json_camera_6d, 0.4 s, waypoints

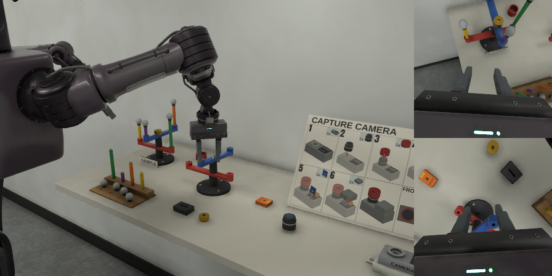R 6 65 1292, 2 95 32, -99 7 -13, 46. L -371 -92 1559, 47 70 54, 53 26 -80, 42. Base. Camera 1483, -3 -94 -33
{"right": {"position": [0.006, 0.065, 1.292], "rotation": [0.148, 0.316, -0.937, -0.989, 0.070, -0.133], "gripper": 0.046}, "left": {"position": [-0.371, -0.092, 1.559], "rotation": [0.702, -0.667, 0.248, 0.533, 0.262, -0.804], "gripper": 0.042}, "base": [0.000, 0.000, 0.000]}

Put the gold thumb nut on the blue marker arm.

{"right": {"position": [0.000, 0.099, 1.253], "rotation": [0.555, 0.254, -0.792, -0.831, 0.200, -0.519], "gripper": 0.046}, "left": {"position": [-0.371, -0.091, 1.558], "rotation": [0.702, -0.667, 0.248, 0.533, 0.262, -0.805], "gripper": 0.042}, "base": [0.000, 0.000, 0.000]}
